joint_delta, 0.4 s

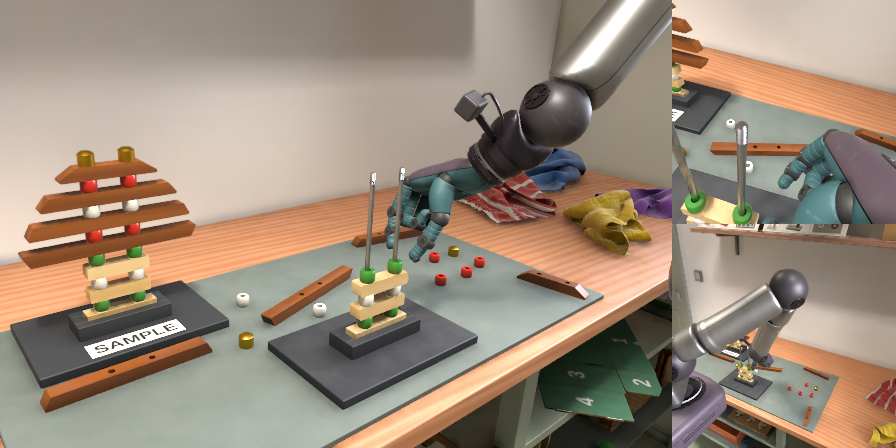R joints 50 59 41 125 -8 -22 -12, 483 27 130, 5 44 -90, 100 -10 0, 17, tips 15 24 125, 15 69 126, 7 44 73, -10 41 64, -22 40 57. Torso joints 853. Base. Camera 29 537 394, 71 -62 -33, -64 -77 4

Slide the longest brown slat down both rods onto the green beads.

R546727622196342825431499t500500500i500500500m500500501r500499502l501500502 B500500500
